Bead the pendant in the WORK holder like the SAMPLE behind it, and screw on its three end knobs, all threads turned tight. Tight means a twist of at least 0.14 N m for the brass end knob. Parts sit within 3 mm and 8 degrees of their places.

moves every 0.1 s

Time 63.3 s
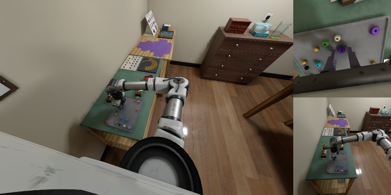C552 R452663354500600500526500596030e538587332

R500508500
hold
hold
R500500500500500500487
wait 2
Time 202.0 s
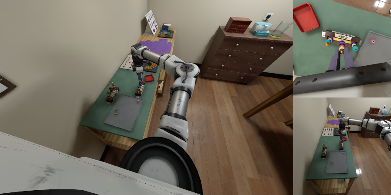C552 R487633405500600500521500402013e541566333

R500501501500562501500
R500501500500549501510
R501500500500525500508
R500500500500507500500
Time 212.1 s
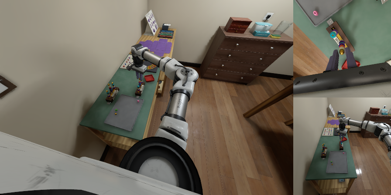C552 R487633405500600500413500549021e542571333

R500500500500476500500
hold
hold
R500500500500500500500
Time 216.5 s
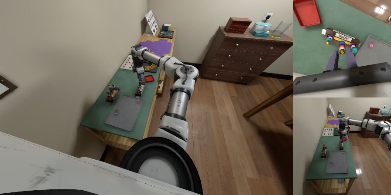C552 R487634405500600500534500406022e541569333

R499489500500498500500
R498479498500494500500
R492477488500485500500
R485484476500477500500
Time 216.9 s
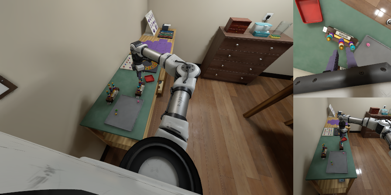C552 R486628403500600500544500410022e542565333

R476492464500470500500
R471500457500465500500
R469510454500462500500
R470518455499462500500
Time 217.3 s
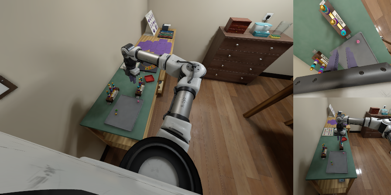C552 R475627387500600500580500440022e545564331

R471525456499462500500
R471529457500461500500e498519503
R471530458500461500500e493519505
R471530458499462500500
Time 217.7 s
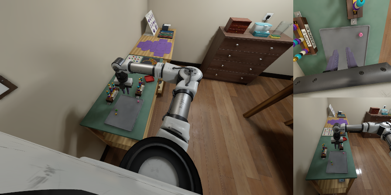C552 R462638369500600500600500492022e544570332

R472530458499462500500
R472530458500462501500
R472529459500462501500
R473527461500465500500
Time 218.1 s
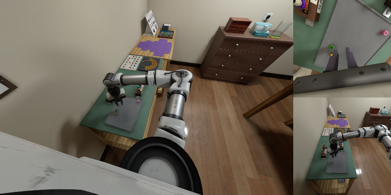C552 R450650352500600500589500545022e538576335

R479522468500477500500
R485516478500490500500
R492508489
R497503496
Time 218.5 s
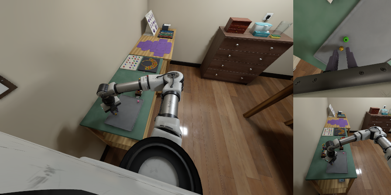C552 R444657342500600500578500563022e531579337

hold
hold
R500505500
R500511500
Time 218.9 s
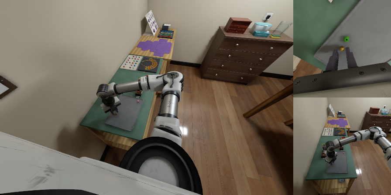C552 R444658341500600500578500563022e531580337

R500514500
R499513501
R499508500
R500503500
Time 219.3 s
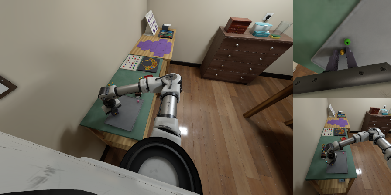C552 R443663342500600500578500563022e530582337

hold
R500500500500500500488
hold
hold
hold
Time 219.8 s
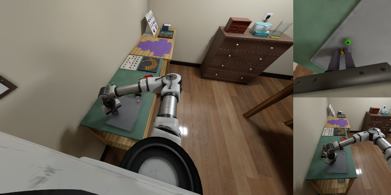C552 R443663341500600500578500563013e530582337

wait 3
R500499500500500500497
R500499500500500500497
R500500500500500500497
R500500500500500500497
R500500500500500500497
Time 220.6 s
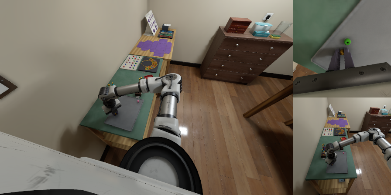C552 R443663341500600500578500563013e531582337

R500500500500500500506
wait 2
R500489500
R502477502500497500500
R507468509500484500500
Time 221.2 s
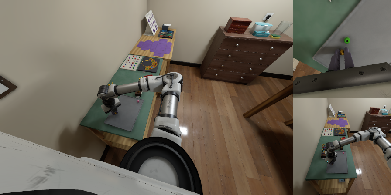C552 R444658342500600500577500564013e531580337

R514467518500469500500
R521472527500457500500
R524479532499451500500
R526483534499448500500
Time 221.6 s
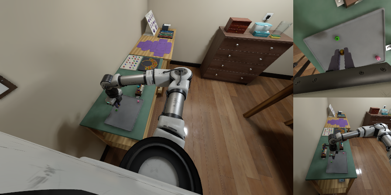C552 R451647351500600500532500595013e538572335

R527484535500448500500
R527485535501448500500
R527484535501447500500
R527484535500447500500
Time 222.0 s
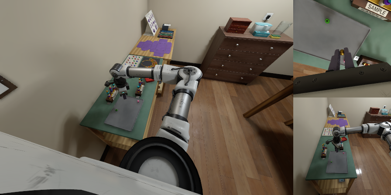C552 R461641364500600500469500595013e545569332

R527484535500448499500
R526485535500448499500
R526485535500447500500
R527487535500447500500
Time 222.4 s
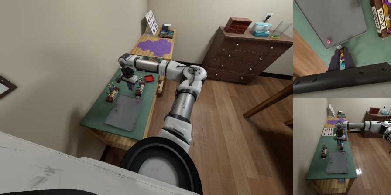C552 R474634380500600499409500541013e548567330

R527489534501451500500
R523494529501466500500
R517497523500482500500
R509499513
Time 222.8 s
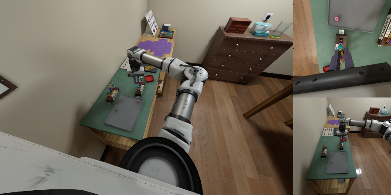C552 R483631392500600500400500492013e548568330

hold
hold
hold
R501508500
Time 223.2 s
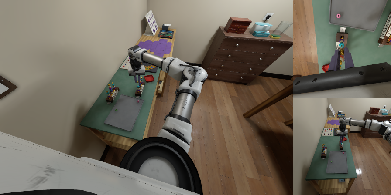C552 R484631393500600500400500491013e548568330

R501515500
R500517500500499500500
R500514500
R500511500
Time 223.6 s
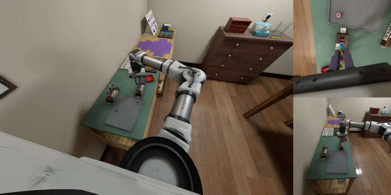C552 R484637393500600500401500490013e548571330

R500508500
R500506500
R500505500
hold
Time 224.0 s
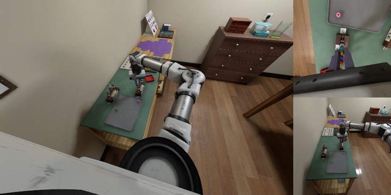C552 R484640393500600500401500490013e548572330

R500501500
hold
hold
R500501500500525500500
R500501500500549500500e500501500
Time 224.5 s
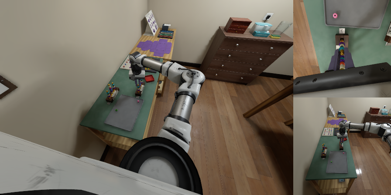C552 R484640393500600500400500501013e548572330

R500501500500560500500
R501501500500561500500
R501501500500562500500
R500501500500562500500
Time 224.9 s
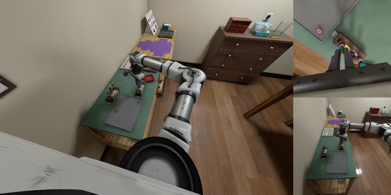C552 R484639393500600500436500577013e548571330

R500501500500561500500e499501501
R500501500500561500500
R500501500500562500500
R500501500500562500500
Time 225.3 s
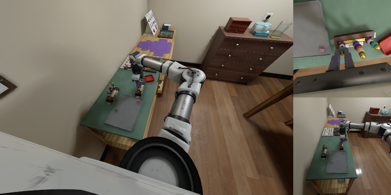C552 R484640393500600500529500596013e548571330

R500501500500561500500
R500501500500561500500
R500501500500561500500
R500501500500562500500
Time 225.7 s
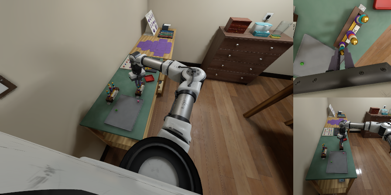C552 R484640394500600500592500540013e547569330

R500501499500562500500
R500501499500561500500e499500501
R500501500500561500500
R500501500500562500500
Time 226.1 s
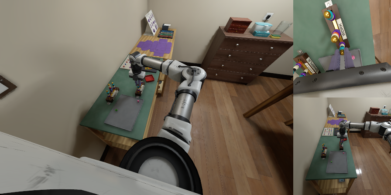C552 R484640393500600500589500455013e547568330

R499501500500562500500
R499501500500561500500
R500501500500561500500
R500501500500561501500
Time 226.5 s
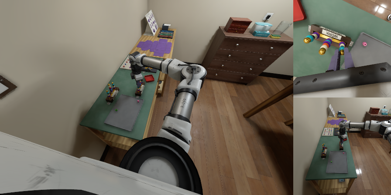C552 R484640393500600500523500403013e547566330

R500501500500562501500
R500501500500558500510e500499500
R500501500500537500508
R500501500500515500500
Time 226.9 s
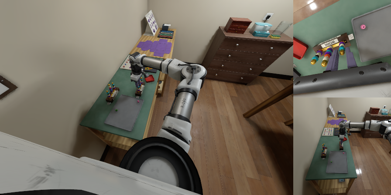C552 R484640393500600500459500409023e547566330

hold
R500500500500496500500
R500500500500475500500
R500500500500453500500
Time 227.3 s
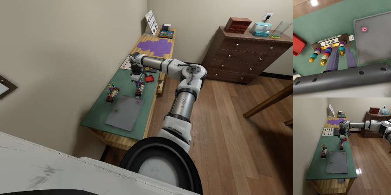C552 R484640393500600500480500402021e547566330

R500499500500441500500
R500499500500439500500
R500499500500438500500
R500500500500438499500
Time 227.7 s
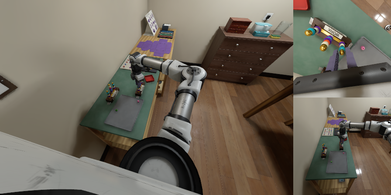C552 R484640393500600500553500415021e547568330

R500500501500438499500
R500500500500438500500
R500500500500439500500
R500500500500439500500
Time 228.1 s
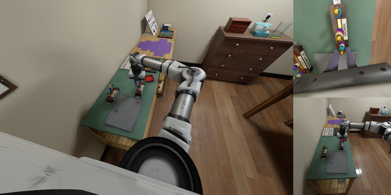C552 R484640393500600500600500497021e547569330

R500500500500438500500
R500500500500438500500
R500500500500438500500
R500500500500438500500
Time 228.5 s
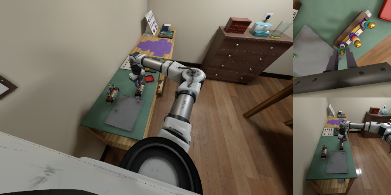C552 R484640393500600500566500575021e547570330

R500500500500438500500
R500500500500439500500
R500499500500439500500
R500499500500438500500
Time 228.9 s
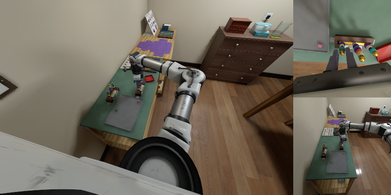C552 R484640393500600500485500599021e548571330

R500500500500438500500
R500500500500438500500
R500500500500439500500
R500500500500439500500
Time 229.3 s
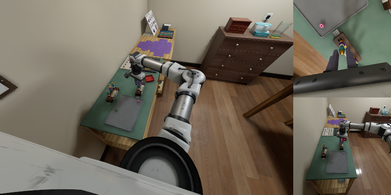C552 R484640393500600500414500552021e548572330

R500500500500438500500
R500500500500438500500
R500500500500438500500
R500500500500443499489
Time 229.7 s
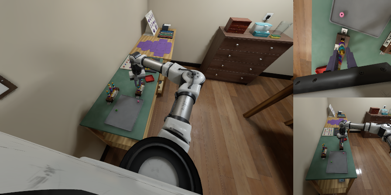C552 R484640393500600500406500467021e548573330

R500500500500463499500
R500500500500485500500
hold
hold
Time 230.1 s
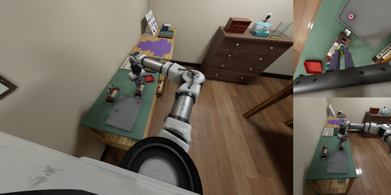C552 R484640393500600500415500447013e548573330

hold
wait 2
R500500500500524500500
R500500500500548500500
R500500500500561500500e499501501
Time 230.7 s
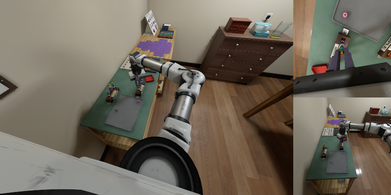C552 R484640393500600500403500477013e548572330

R500500500500562500500
R500500500500562500500
R500500500500561500500
R500500500500561500500
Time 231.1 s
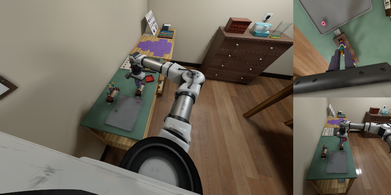C552 R484640393500600500420500560013e548572330

R500500500500562500500
R500500500500562500500
R500500500500561500500
R500500500500561500500
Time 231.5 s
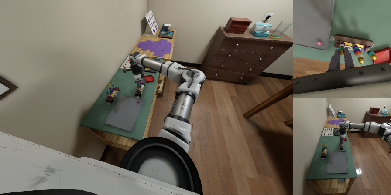C552 R484640393500600500494500600013e548571330

R500500500500562500500e500500500
R500500500500562500500
R500500500500562500500
R500500500500561500500
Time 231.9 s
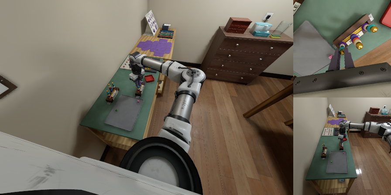C552 R484640393500600500573500568013e547570330

R500500500500561500500
R500500500500562500500
R500500500500562500500
R500500500500562500500
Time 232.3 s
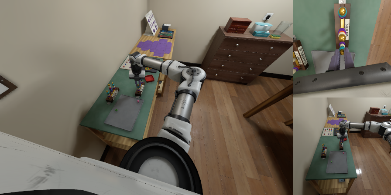C552 R484640393500600500599500487013e547569330

R500500500500562500500e500499500
R500500500500561500500
R500500500500561500500
R500500500500562500500
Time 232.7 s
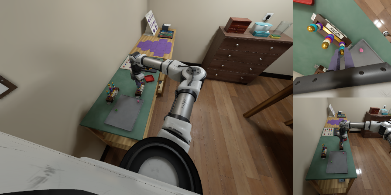C552 R484640393500600500563500422013e547568330

R500500500500562500500
R500500500500562500500
R500500500500557500510
R500500500500537500508
